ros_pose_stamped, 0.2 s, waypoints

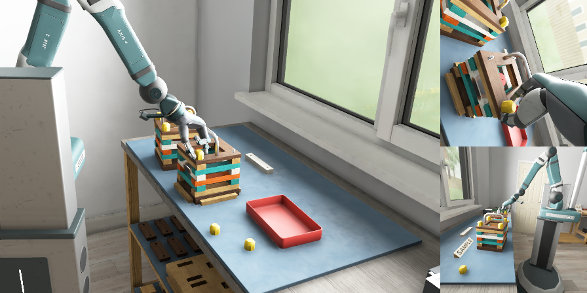R 174 -426 175, -28 -26 -92, 68 -73 0, 21, tips 15 22 125, 15 71 126, 6 44 74. Base. Camera -1079 -396 714, 92 -7 -38, -6 -100 3
pose: {position: {x: 0.1736, y: -0.4255, z: 0.1745}, orientation: {x: 0.913, y: 0.359, z: -0.183, w: 0.072}}
gripper: {position: 0.0205}
thumb: {thumb_x: 0.0152, thumb_y: 0.0220, thumb_z: 0.1247}
index: {index_x: 0.0152, index_y: 0.0710, index_z: 0.1255}
middle: {middle_x: 0.0061, middle_y: 0.0440, middle_z: 0.0739}
base: {forward: 0.0000, left: 0.0000, turn_left: 0.000}

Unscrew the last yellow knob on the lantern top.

pose: {position: {x: 0.1743, y: -0.4251, z: 0.1746}, orientation: {x: 0.913, y: 0.359, z: -0.182, w: 0.072}}
gripper: {position: 0.0189}
thumb: {thumb_x: 0.0148, thumb_y: 0.0223, thumb_z: 0.1246}
index: {index_x: 0.0153, index_y: 0.0703, index_z: 0.1255}
middle: {middle_x: 0.0061, middle_y: 0.0439, middle_z: 0.0738}
base: {forward: 0.0001, left: 0.0000, turn_left: 0.001}
